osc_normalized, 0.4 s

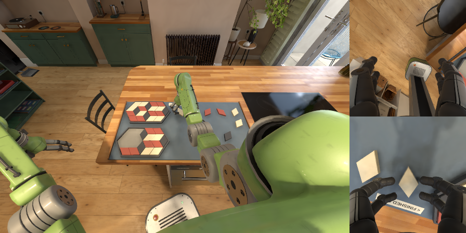R 601 -308 33, 0 0 -100, 0 100 0, 46, tips 18 -31 131, 18 31 130, -18 31 131, -18 -31 131. L 508 381 153, 0 0 -100, 29 -96 0, 126, tips 18 74 147, 18 -74 147, -18 -74 147, -18 74 147. Base. Head -25 53. Camera 102 -31 714, 55 -25 -80, -42 -91 0

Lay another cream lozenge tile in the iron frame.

[0.008, 0.001, -0.099, 0.000, 0.001, -0.015, 0.38, 0.000, 0.027, -0.005, 0.000, -0.032, -0.005, 0.000, -0.026, -0.006, 0.000, 0.032, 0.001, 0.000, 0.000, 0.000, 0.000, 0.000, 0.000, -1.00, 0.000, 0.000, 0.000, 0.000, 0.000, 0.000, 0.000, 0.000, 0.000, 0.000, 0.000, 0.000, 0.000, 0.000, 0.000, 0.000, 0.000]
